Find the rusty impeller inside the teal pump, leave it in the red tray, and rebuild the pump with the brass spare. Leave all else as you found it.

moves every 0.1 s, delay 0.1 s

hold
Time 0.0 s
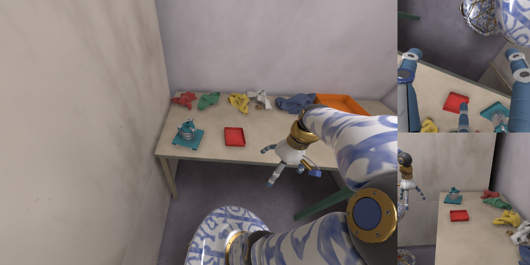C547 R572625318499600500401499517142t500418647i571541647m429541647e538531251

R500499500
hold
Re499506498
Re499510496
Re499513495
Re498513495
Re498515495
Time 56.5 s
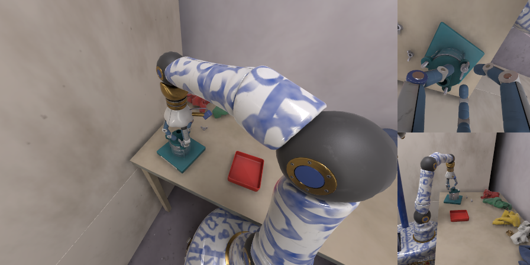C547 R482603336500600500448500415036t500474647i523513647m478513647e532534272

R500510500t500505500i496497500m505497500
Rt500505500i496497500m505497500
Rt500505500i495497500m505497500
Rt500505500i495497500m505497500
Rt500505500i495497500m505497500
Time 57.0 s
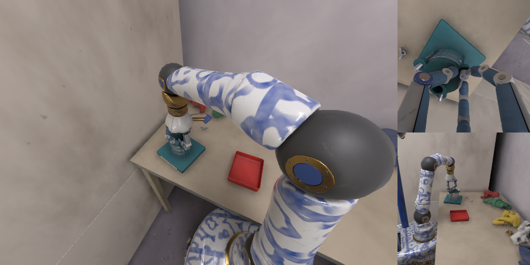C547 R482607336500600500450500414021t500482647i517509647m484509647e532534272

Rt500505500i499500500m501499500
Rt500505500m500500499
Rt500504498i494496497m506496497
Rt500506496i489492494m512493494
Rt500506496i489491494
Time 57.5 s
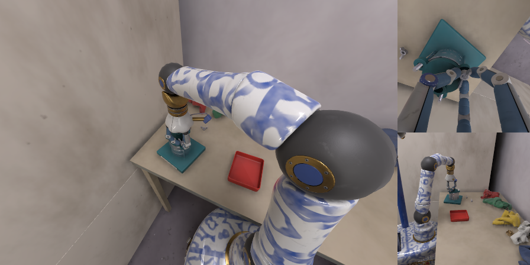C547 R482607336500600500450500414014t500486647i513509647m488508647e532534272

Rt500508496
Rm508494496
Rm507494496
hold
hold
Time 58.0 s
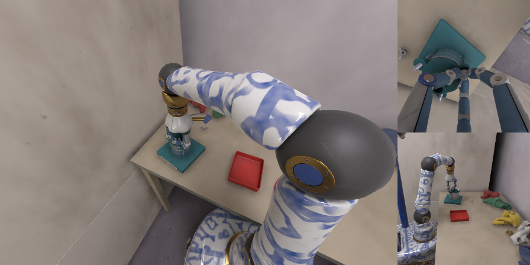C547 R482607336500600500450500414011t500486646i512508646m490507646e532534272

R500499500
R499498500
hold
R500499500
Ri492492495m507494496
R500497500
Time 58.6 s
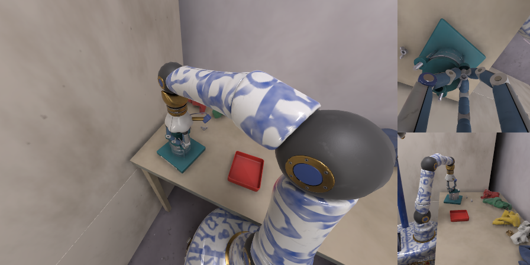C547 R481606336500600500450500414011t500486646i512508646m489507646e532534272

R500491500
R501484500
R503480503t500509496i492491495
R506480508t500510495m507493496
R511483515
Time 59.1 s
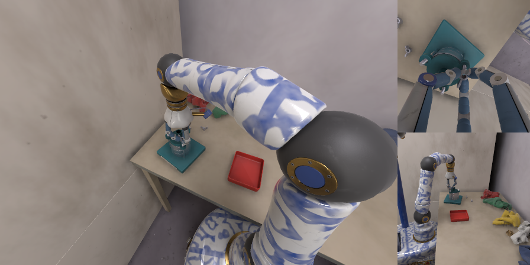C547 R482599337500600500450500414011t500486647i512507646m490506646e532534272

R517487521
R522492528i491491495
R527497534
R529503537
R528507536
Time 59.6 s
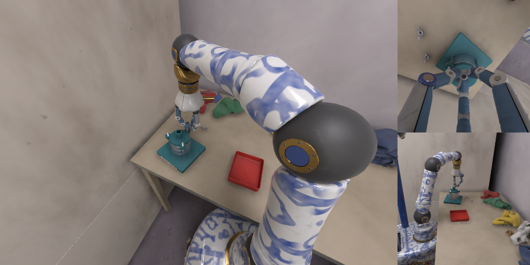C547 R493595351500600500450500414011t500486647i512507646m490506646e534536281

R524511531t500512494i491491494m508493495
R520515526i490490493m509492494
R515521519t500513494i489489493
R511527515
R508535510
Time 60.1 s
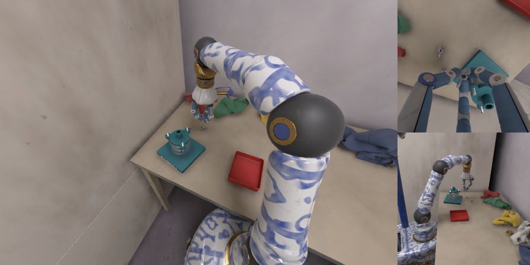C547 R504603364500600500450500414011t500486647i512507646m490506646e537540290

R506542507
R503547504
R501549501
R500542500
R500532500
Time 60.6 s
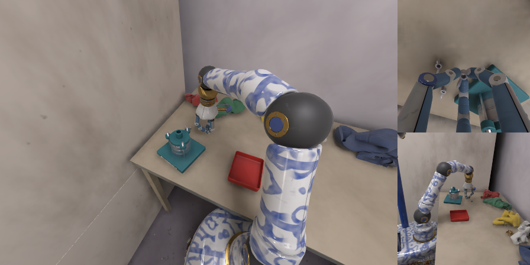C547 R506627367500600500450500414011t500486647i512507646m490506646e538543295

R500521500
R500513500
hold
R500501500t500513493i490489493m508492495
hold
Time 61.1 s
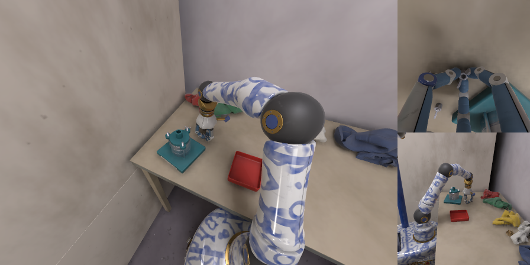C547 R506635367500600500450500414011t500486647i512507646m490506646e538544297

hold
R500501500500499500500t500507497i495494497m504496498
Rt500500501i500500501m501500500
Rt500499500i501500500m499500500
Rt500498500i502501500m499501500
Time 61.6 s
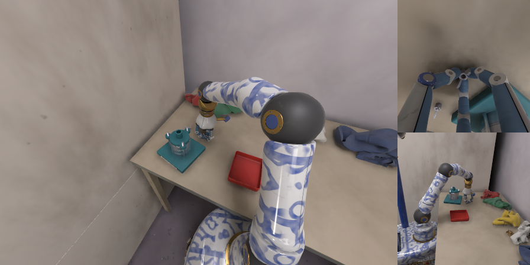C547 R506635367500600500450500413013t500484647i513507647m489507647e538544297

Rt500498499m498501499
Rt500497500i503501500m497501500
R500500500t500491500i509505500m490505500
R500498500t500484500i516509500m487507500
R500491500t500478499i521512499m484510500
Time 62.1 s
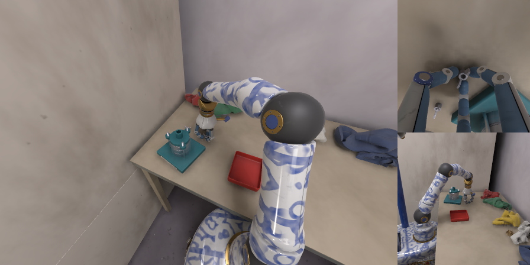C547 R506635367500600500450500413031t500475647i520512646m481511646e538544297

R500482500500501500500t500488499i512507500m489507500
R500468499500506500500t500497500i504502500
R500456499500511500500i499499501
R499448499500518500500
R497447498499523500500
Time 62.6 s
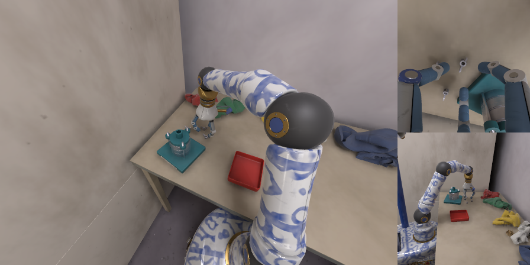C547 R506617367500600501437501422054t500465646i531518647m470518646e537541292

R494455495499523500500i499500500
R491465493500521500500
R484476489500520500500
R477484484499520500500
R469491478499522500500
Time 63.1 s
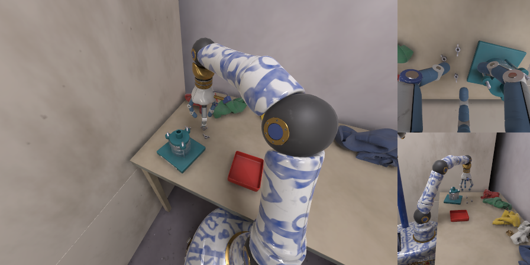C547 R499600362500600500412500452054t500465646i530518647m470518646e533539288

R463495474500525501500
R460497471500525501500
R462498473500521501500
R470500479500514500500
R480500486499509500500
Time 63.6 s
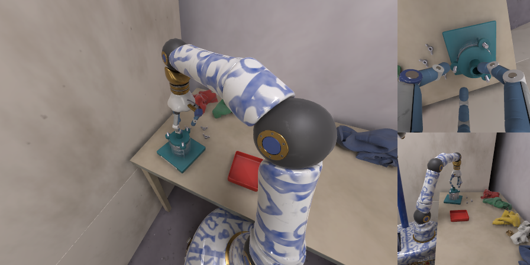C547 R480598349500600501401500489054t500465646i530518647m470518646e528537283

R491500493
R497500498
hold
hold
R501509500t500502500i498498500m502499500
R500517500t500504500i496497500m503498500
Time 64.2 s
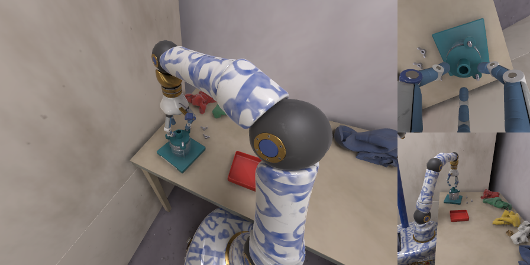C547 R477598347500600500400500492054t500465646i530518647m470518646e527537283

R500519500t500504500i496497500m503498500
R500516500t500504500i496498500m503498500
R501509500t500504500i496498500m503498500
R501503500t500504500i496498500m503498500
R500500500t500504500i496498500m503498500
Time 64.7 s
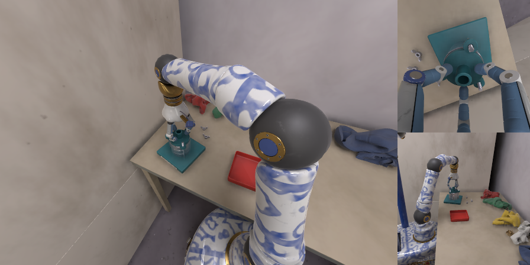C547 R478606347500600499400500492042t500471646i525514647m474515646e527537283

Rt500504500i496498500m503498500
Rt500504500i496498500m503498500
Rt500504500i496498500m503498500
Rt500504500i496497500m503498500
Rt500504500i496497500m503498500
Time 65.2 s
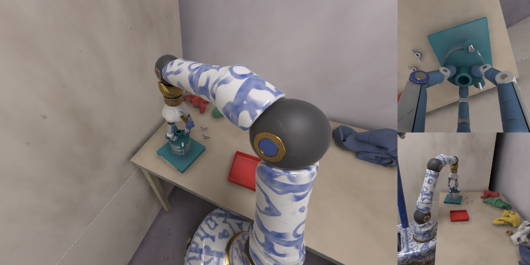C547 R477606347500600500400500492030t500477646i519511647m479512646e527537283

Rt500504500i495497500m503498500
Rt500499500i500500499m504498500
Ri500500499
Rm504498500
Rt500509497i488493495m509495496
Rt500515494i481489490m515491491
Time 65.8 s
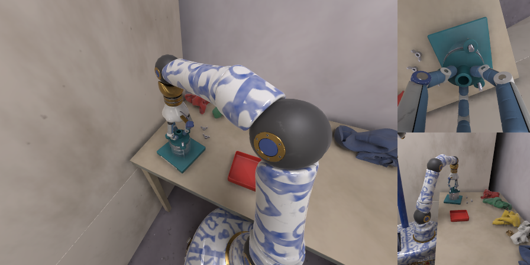C547 R477606347500600500400500492024t500479646i517510646m483509647e527537283

Rt500513495i483490492m514492492
Rt500514494i481489490m516491491
R500498500t500516492i479488487m519489488
R500492500i479488487
R500484500501500500500t500517491i478487486m520489487
R501476500t500519490i475486484m523487485
R503472501t500521489i473484481m525486483
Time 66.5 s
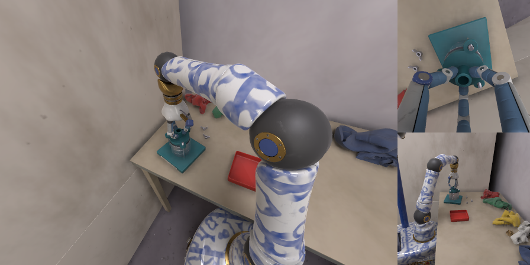C547 R478602347500600500400500492021t500481646i516509646m484509646e527537282

R511477504t500522488i471484479m526485481
R522483509i471484480m526485482
R536490515
R545495519
R546500519
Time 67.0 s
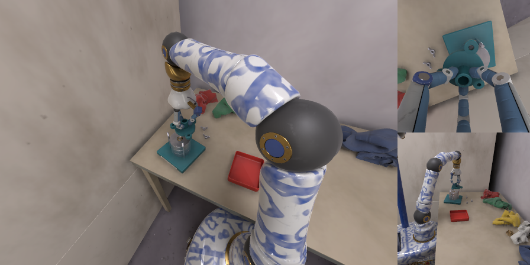C547 R489594352500600500400500492021t500481646i515510646m484509646e531537281

R542504518
R538509516
R536513515
R534518514
R532523513
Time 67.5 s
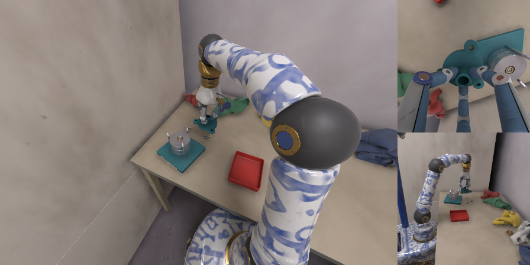C547 R510599361500600500400500492021t500481646i515510646m484509646e536537283

R533531514
R534536514
R530538513
R524536510i473483480m527487482
R515532506
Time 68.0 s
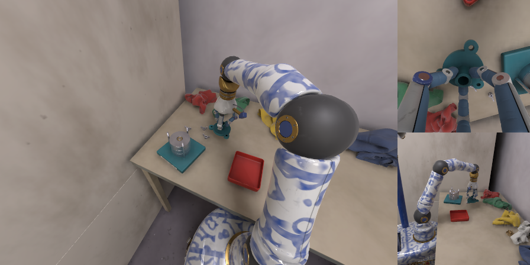C547 R527618368500600500400500492021t500481646i515510646m484509646e540540289

R508527503
R503519501
R501511500
hold
hold
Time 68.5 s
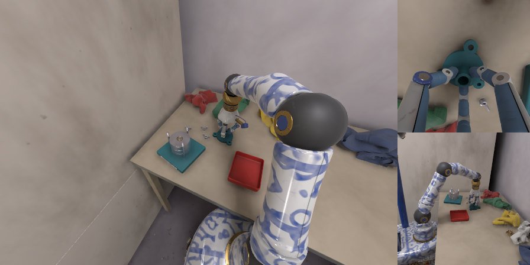C547 R530630369500600500400500492021t500481646i515509646m484509646e541541292

R500501500t500517492i478487486m521489488
R500501499500499500500t500506498i492495497m507496497
Rt500499500i501500500m499500500
Rt500499500i501500500m499501500
R500501500t500498500i501501500m499501500
Rt500498500i502501500m499501500
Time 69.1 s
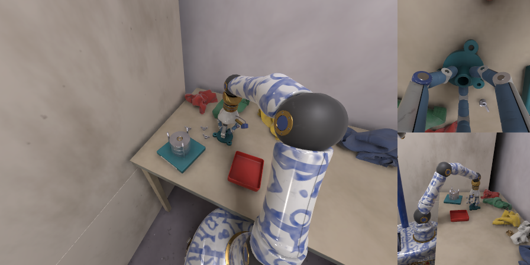C547 R530630369500600500400500491025t500479646i517510647m482510646e541541292

Rt500494500i506503500m496503500
R500498500t500489500i512506500m490506500
R500491500t500484500i515508500m486508500
R500483499500501500500t500482500i516509500m484509500
R497476498t500482500i516509500m483510500
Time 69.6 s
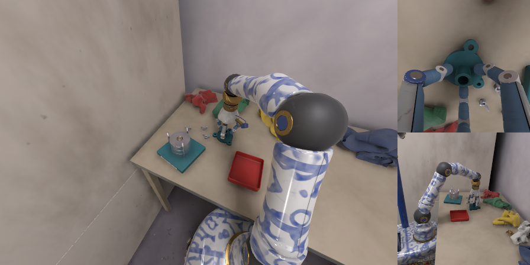C547 R530628369500600500400500492053t500465647i529517647m471517646e541540291

R492471496t500482500i516509500m483510500
R482467492t500482500i516510500m483510500
R473464489t500485500i515509500m486508500
R469466487t500491500
R469470487i505503499
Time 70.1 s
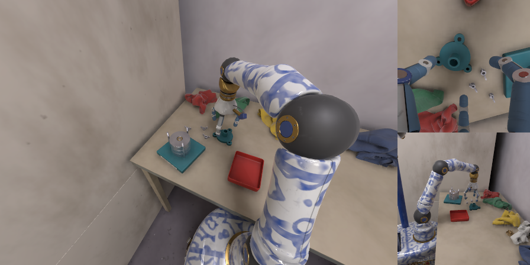C547 R521611365500600501400500492107t500438647i553531647m447530647e538538285

R469476486
R468481486
R466487486
R464491485
R460495483
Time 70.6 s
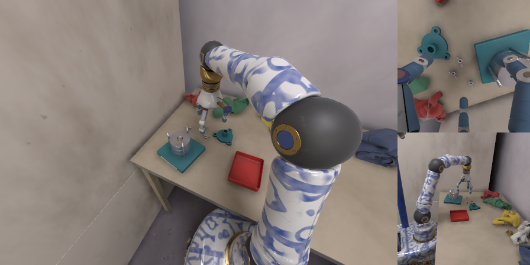C547 R504601358500600501400500492112t500436647i556532646m445532647e533536282

R457497481
R455500481
R458502482
R467503486
R478504490
